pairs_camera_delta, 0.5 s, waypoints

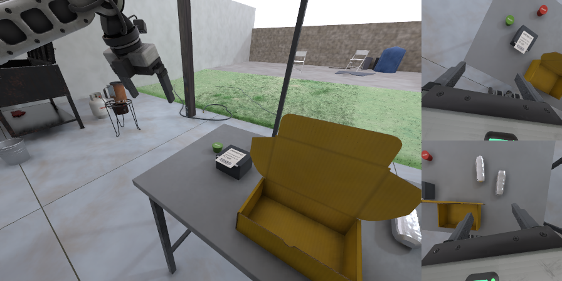R 470 7 225, 14 62 78, 93 19 -32, 85. L -159 -122 446, 14 62 77, 93 19 -32, 110. Base. Head 22 31. Camera 481, 0 -86 -51

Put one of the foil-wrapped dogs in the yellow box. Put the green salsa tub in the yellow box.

R: position x=+0 y=+0 z=+1 rotation rx=-0.2 ry=+0.4 rz=+0.3 | L: position x=+0 y=+0 z=+0 rotation rx=-0.6 ry=+0.0 rz=+0.0 | base forward=+135 left=-12 turn_left=-10.3
